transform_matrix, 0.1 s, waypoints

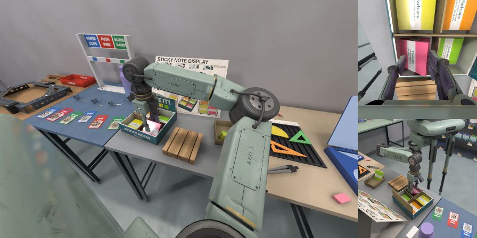R 481 390 72, 5 1 -100, 98 19 5, 50. Base. Camera 225 50 443, 62 45 -64, 58 -81 0
matrix: -0.193 0.980 0.054 0.481 0.981 0.192 0.009 0.390 -0.002 0.055 -0.999 0.072; gripper: 0.050
base: 0.000 0.000 0.000

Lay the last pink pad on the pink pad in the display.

matrix: -0.193 0.980 0.053 0.482 0.981 0.193 0.009 0.389 -0.002 0.054 -0.999 0.073; gripper: 0.051
